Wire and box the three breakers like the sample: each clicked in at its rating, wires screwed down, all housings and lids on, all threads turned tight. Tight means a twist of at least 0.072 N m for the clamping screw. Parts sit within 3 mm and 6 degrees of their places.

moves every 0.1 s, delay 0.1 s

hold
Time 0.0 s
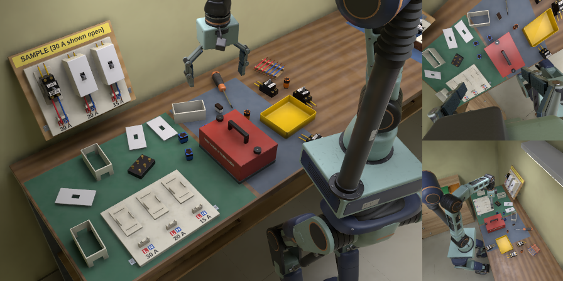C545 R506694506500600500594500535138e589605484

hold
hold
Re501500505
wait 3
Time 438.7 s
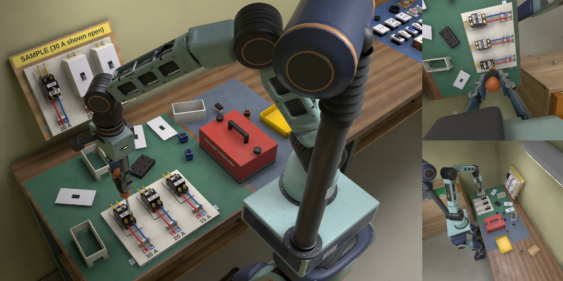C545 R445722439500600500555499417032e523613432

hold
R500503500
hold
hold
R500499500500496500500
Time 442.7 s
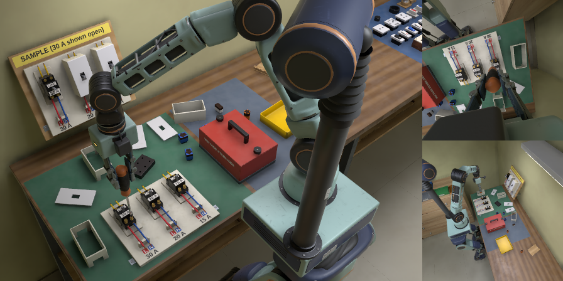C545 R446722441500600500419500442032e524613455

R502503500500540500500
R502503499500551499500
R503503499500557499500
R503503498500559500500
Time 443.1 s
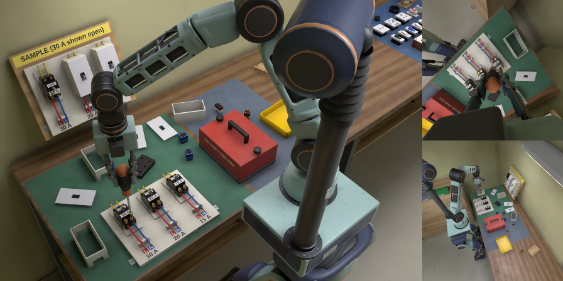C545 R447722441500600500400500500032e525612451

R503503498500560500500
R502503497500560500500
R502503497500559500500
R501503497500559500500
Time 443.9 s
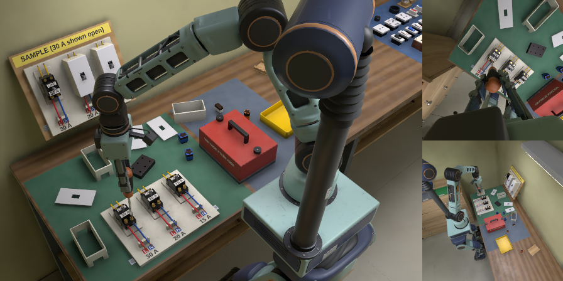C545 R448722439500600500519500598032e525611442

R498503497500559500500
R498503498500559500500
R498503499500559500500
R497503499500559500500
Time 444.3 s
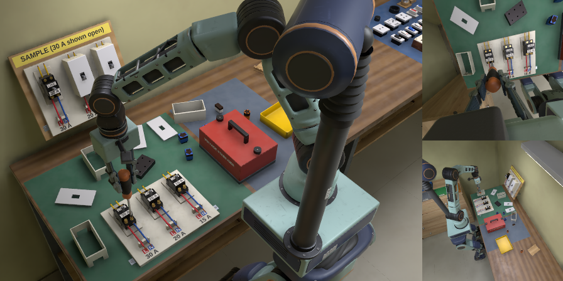C545 R447722439500600500582500557032e525611438

R497503500500560500500
R497503500500559500500
R498503501500559500500
R498503501500560500500
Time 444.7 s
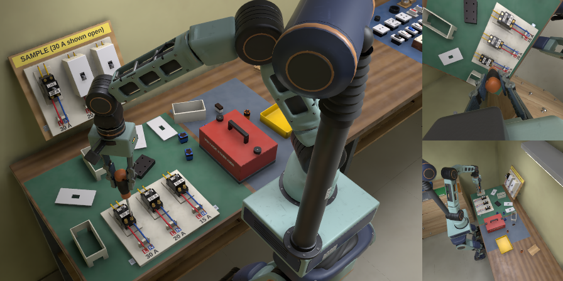C545 R446722439500600500593500464032e523612433

R499503501501556500500
R499503500501536500500
R500503500
hold
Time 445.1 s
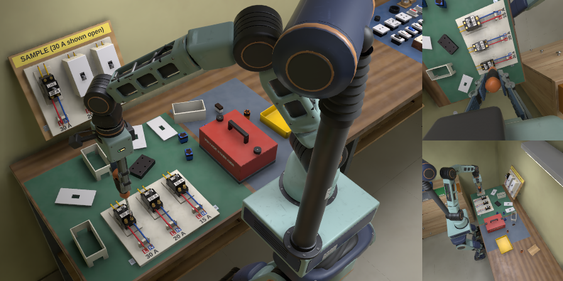C545 R445722439500600500554500416032e523613431

hold
hold
R500499500500496500500
R500495499500490500500
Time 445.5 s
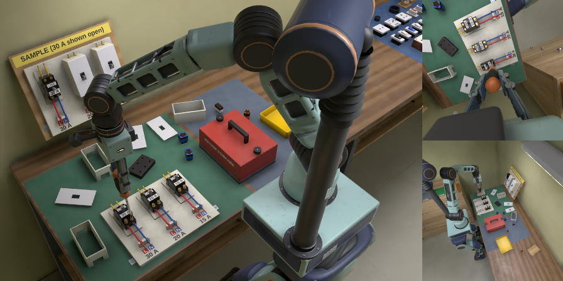C545 R445722439500600500553500415032e523613431

R500494499500476500500
R501496498500461500500
R501499499500450500500
R502499499499445500500
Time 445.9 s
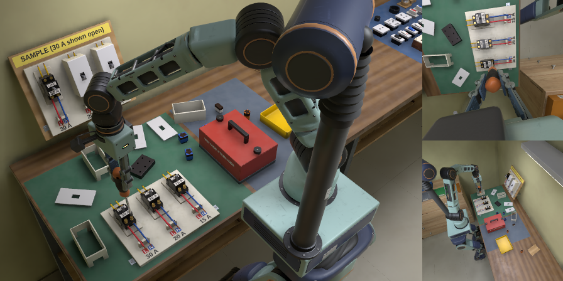C545 R446721439500600500584500446032e524612433

R503499499499442500500
R503500499500441500500
R503500500500441500500
R503500501500441499500
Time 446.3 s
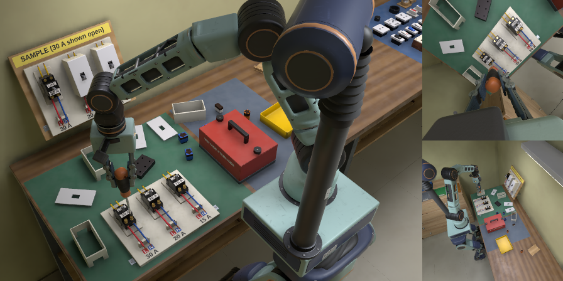C545 R447721438500600500596500529032e526611438

R503500501500441499500
R502500501500441500500
R501500502499441500500e501499506
R501500503499441499500
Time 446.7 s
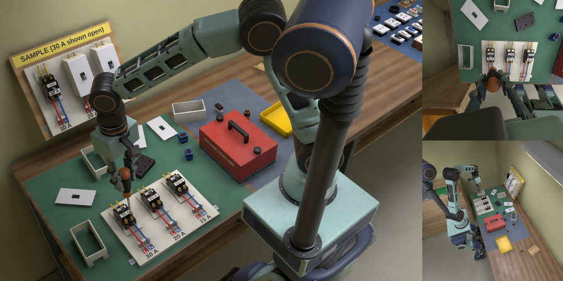C545 R448721439500600500538500593032e526610441

R501500503500441500500
R500500503500442500500
R500500503500441500500
R499500502500441500500
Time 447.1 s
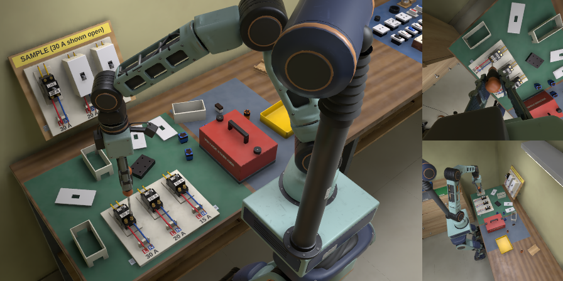C545 R448721440500600500453500588032e526611445

R499500502500440500500
R498500502500442500500
R497500501500442500500
R497500501500441500500
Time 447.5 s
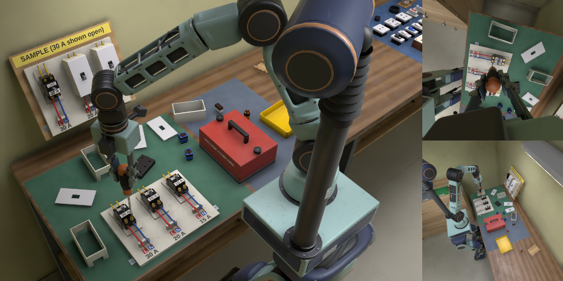C545 R447721441500600500402500520032e525611450

R497500500500441500500
R497500499499446500500
R498500500499465500500
R500500500500487500500
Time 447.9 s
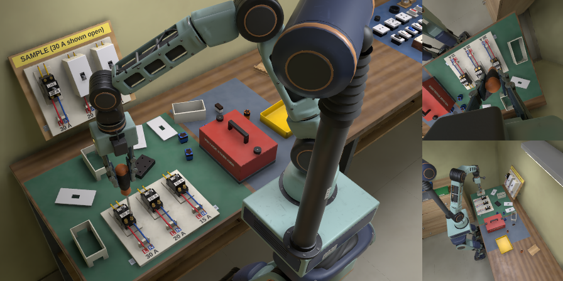C545 R446721441500600500418500442032e524613454

hold
R500499499500500500500
hold
hold
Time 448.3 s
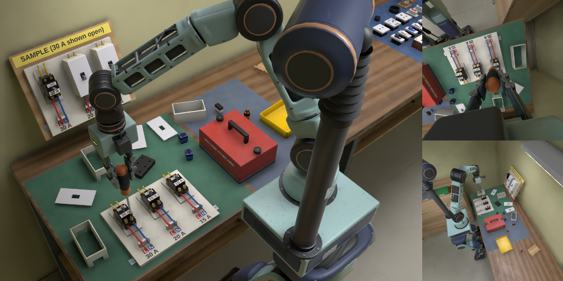C545 R446721441500600500421500438032e524613454

hold
R500502500
R500504500
R500505500500503500500
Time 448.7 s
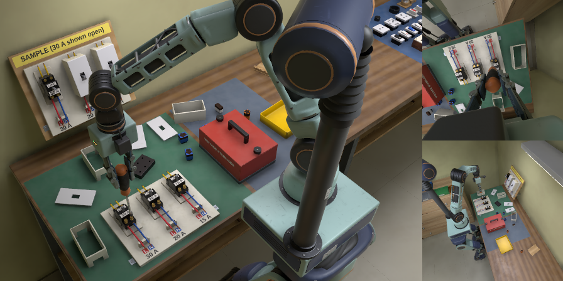C545 R446722441500600500421500438032e524613454

R500505500500508500500
R501503500500523500500
R502503501500540500500
R502503500500552500500
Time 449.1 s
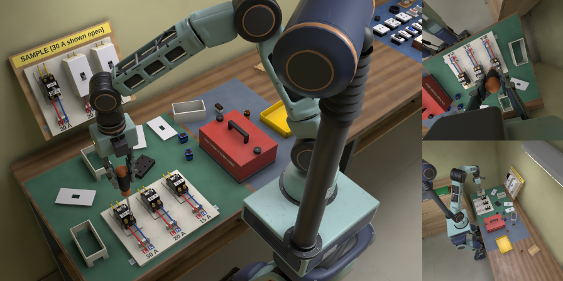C545 R446722441500600500405500468032e524613453

R503503499500557500500
R503503499500558500500
R502503498500559500500
R502503498500560500500e501499486
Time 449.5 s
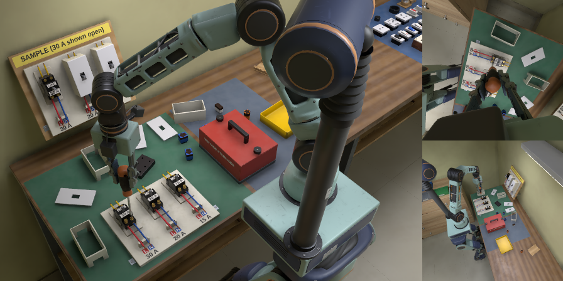C545 R448722441500600500409500541032e525612449

R501503497500559500500
R501503497500559500500
R500503497500559500500
R500503497499560500500
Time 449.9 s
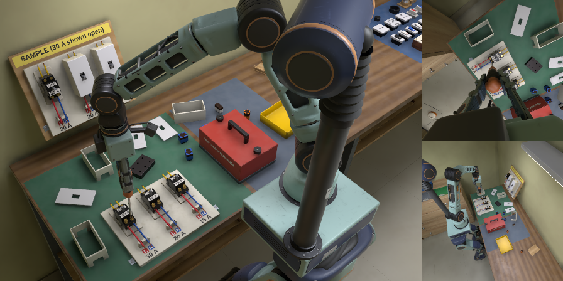C545 R448722440500600501484499599032e525611443

R499503497499560501500
R499503497500560501500
R498503497500560500500
R497503498499560500500
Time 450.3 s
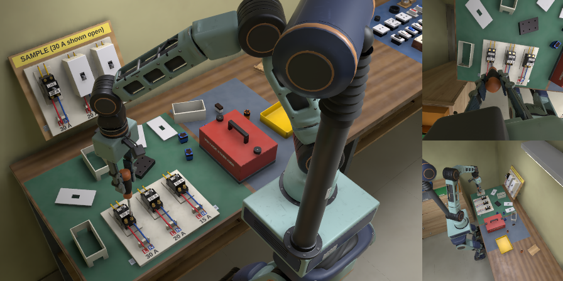C545 R448723439500600501557499582032e525611440

R497503499499560501500
R497503499500560501500
R497503500500560501500
R497503501500560501500
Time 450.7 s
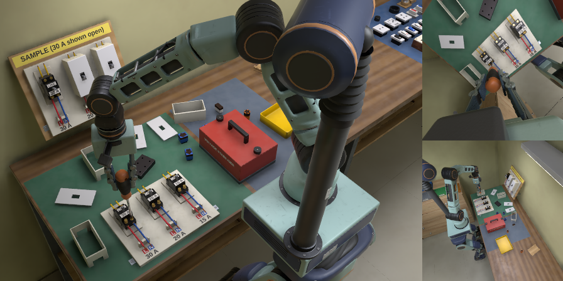C545 R447723438500600500600500508032e524612436

R497503501500560501500e497503487
R497503502500559500500
R498503502500555500500
R499503501500535501500
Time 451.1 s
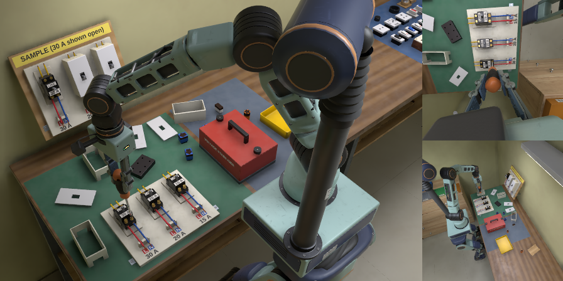C545 R445723439501600500563499422032e523613430

hold
hold
hold
hold
R500499500500496500500
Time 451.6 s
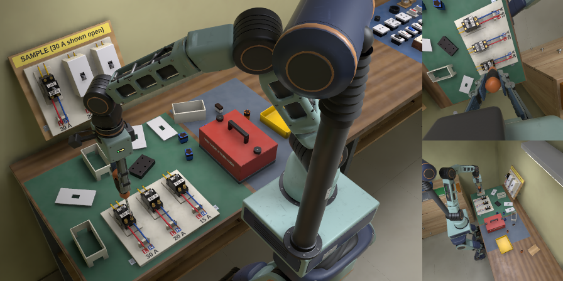C545 R445723439500600500554500416032e523613429

R501495500500490500500
R501494499500476500500
R501496499499461500500
R501499498499450500500
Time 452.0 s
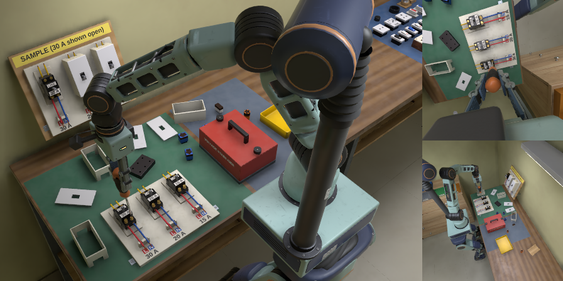C545 R446721439500600500574500433032e524612431

R502500499500445500500
R503500499500442500500
R503500499499441500500
R503499500499441500500
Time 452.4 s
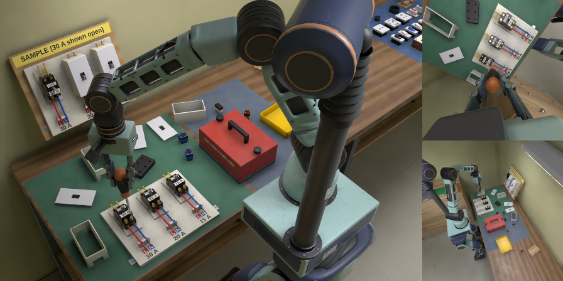C545 R447721438500600500600500497032e525611435

R503499501500441500500
R503500502500441500500
R502501502500441499500
R502500502500442499500
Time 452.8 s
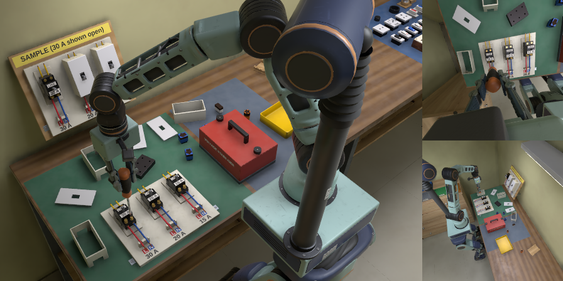C545 R448721439500600500565500576032e526611439

R501500502500441500500
R501500503499440500500e501499506
R500500503500441500500
R499500503500441500500
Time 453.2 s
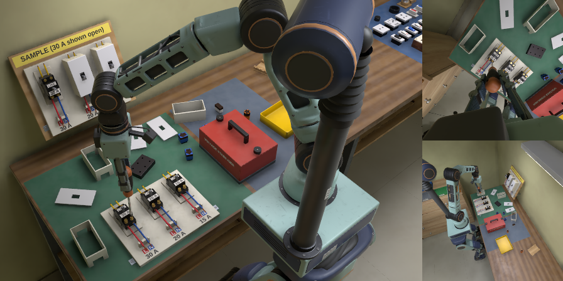C545 R448721440500600500472500596032e526611443

R499500503500441500500
R498500502500441500500
R498500501500440500500
R498500501500441500500
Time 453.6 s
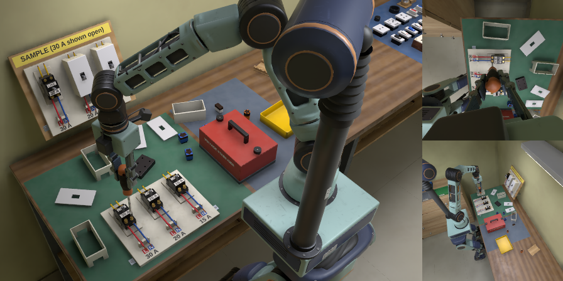C545 R448721441500600500408500539032e526611447

R497500501500441500500
R497500500500441500500
R497500500500445500500
R498500500499465500500
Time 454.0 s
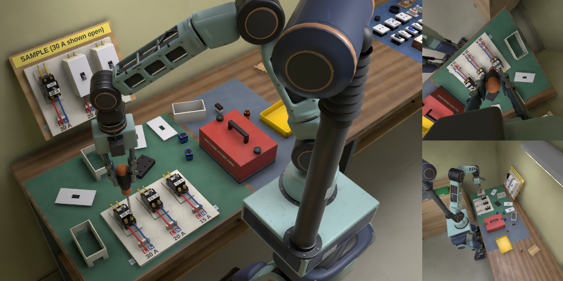C545 R447721441500600500407500464032e525612451

hold
hold
R500499499501500500500
hold
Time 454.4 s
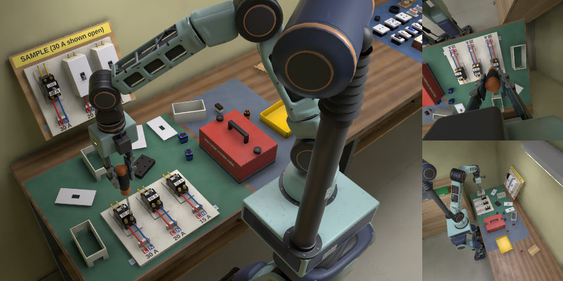C545 R446721441500600500422500437032e524613453

R500500500500500500500
hold
hold
R500502500
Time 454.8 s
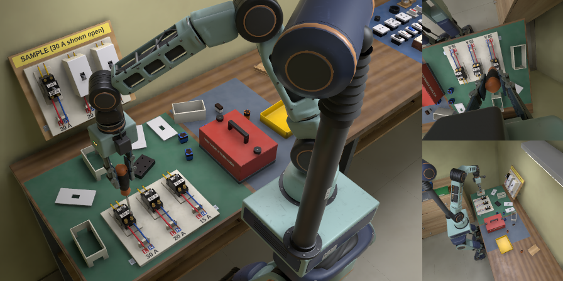C545 R446721441500600500422500437032e524613453

R500504500
R500505500500503500500
R501505500500508500500
R502504500500523500500
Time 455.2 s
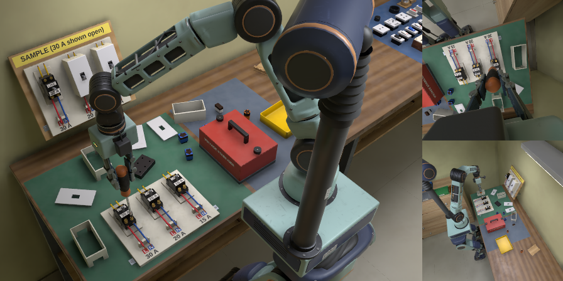C545 R446723441500600500420500440032e524613453

R502504500500540500500
R502504500500552500500
R503504500500557500500
R503504499500559500500
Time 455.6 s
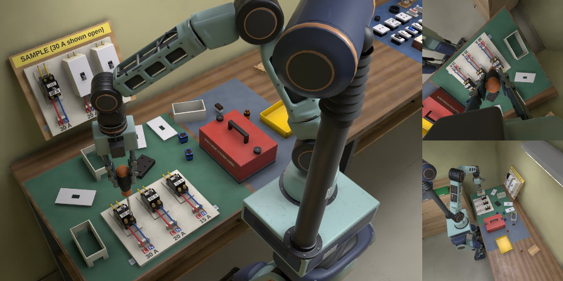C545 R447723441500600500400500497032e525612449

R503504498500560500500
R502504498500560500500
R502504497500559500500
R501504497500560500500e499500487
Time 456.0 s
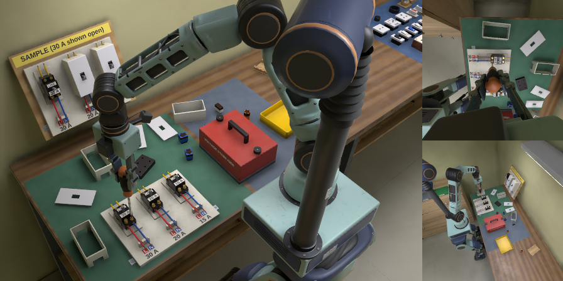C545 R448723441500600500433499574032e525611445

R500504497499561500500e499500487
R500504497499560500500
R499504497500559500500
R498503497500560500500
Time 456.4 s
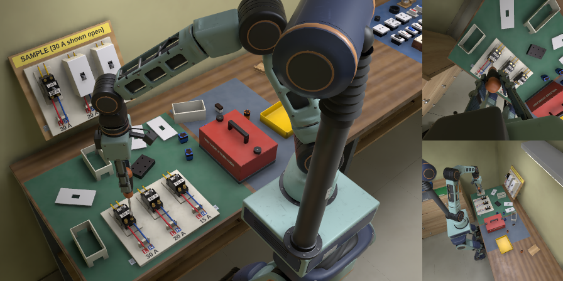C545 R448723439500600500515500599032e525611440

R498503498500560500500
R498503498500561500500
R498503499500560501500
R497503499500559501500
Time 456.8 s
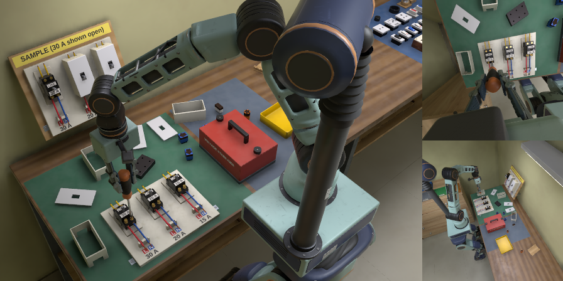C545 R447723439500600500580500560032e525611437

R497503500500561500500
R497503501500561500500
R498503501500560501500
R498503502500560501500
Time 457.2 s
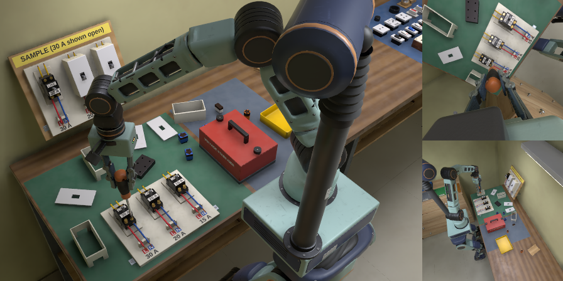C545 R446723439500600500597500477032e523612433

R498503502500556500500e497503486
R499503501500536500500
R500503499501514500500
hold
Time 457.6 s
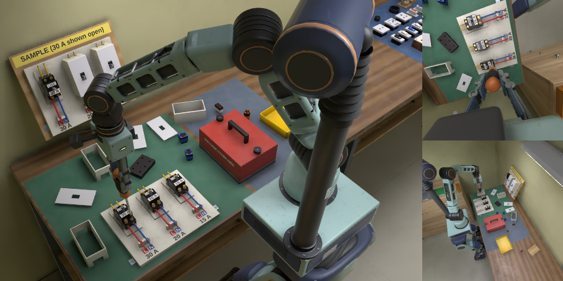C545 R446723439500600499557500418032e523613429

hold
hold
hold
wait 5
R500502500500496500500
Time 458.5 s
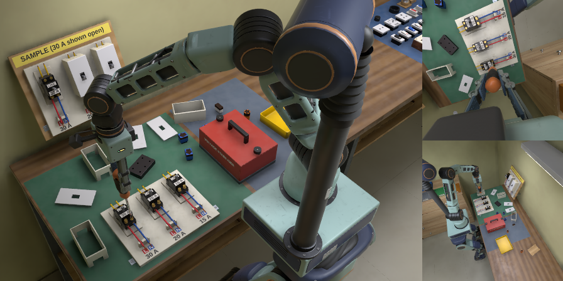C545 R446723439500600500555500417032e523613428

R500501500500491500500
R500498500500493500500
R500496500
R501496500
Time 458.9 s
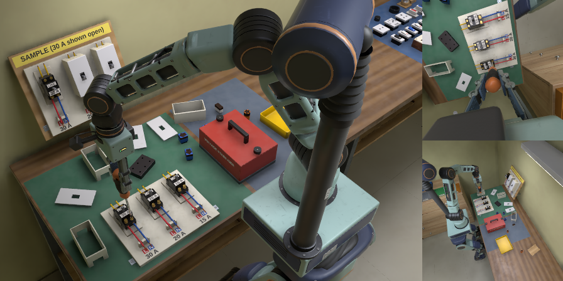C545 R445722439500600500562500422032e523613429

hold
R500499500
hold
hold
R500497500
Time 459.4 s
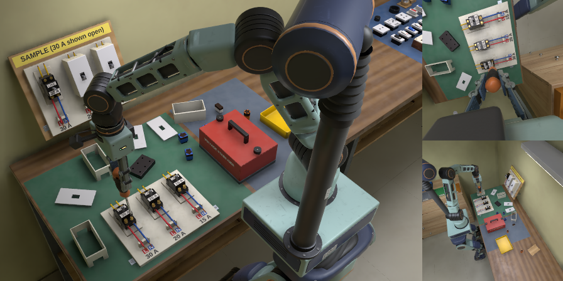C545 R446721439500600500562500422032e524612429

R500495499500498500500
R500495499500489500500
R500497499500477500500
R500498499500462500500
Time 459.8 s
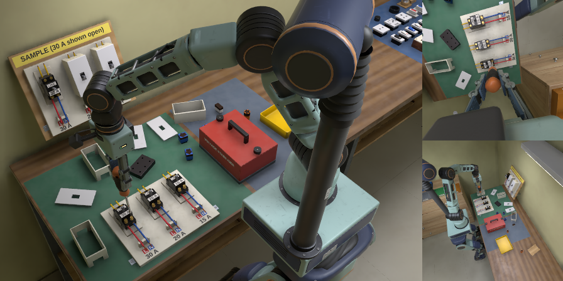C545 R446720439500600500567500426032e524612429

R501499497499451500500
R501500497499446500500
R501500498500445500500
R501500499500445500500
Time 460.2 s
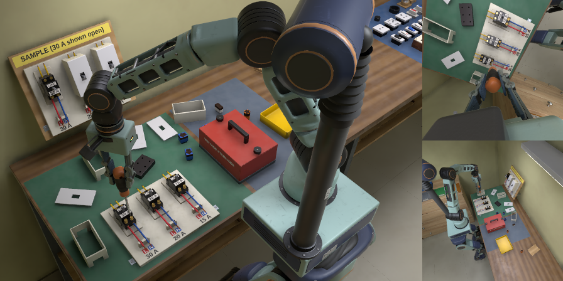C545 R446720438500600500600500494032e525611434

R501500499500445500500
R501500500500445500500
R501500501500444499500
R501500501500444499500
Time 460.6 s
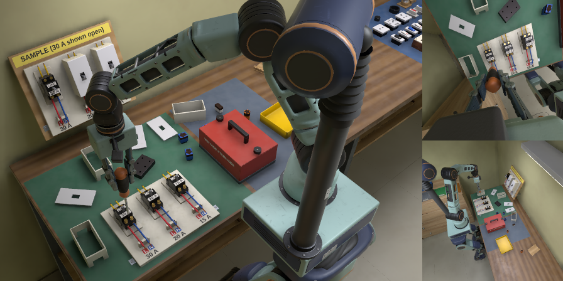C545 R446719438500600500579500562032e525611436

R501501501499444500500
R500500502499445500500
R499500502500445500500
R498500501500445500500
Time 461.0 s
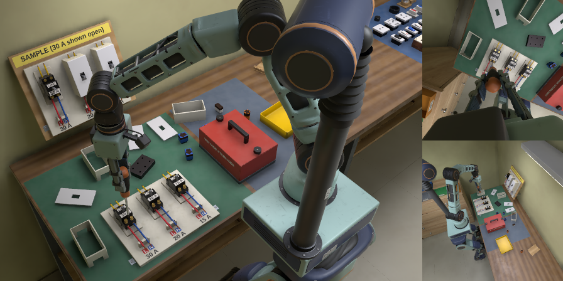C545 R446720438500600500496500600032e525611442

R498500501500446500500e499501505
R498500502500445500500
R498500501500444500500
R497500501500444500500
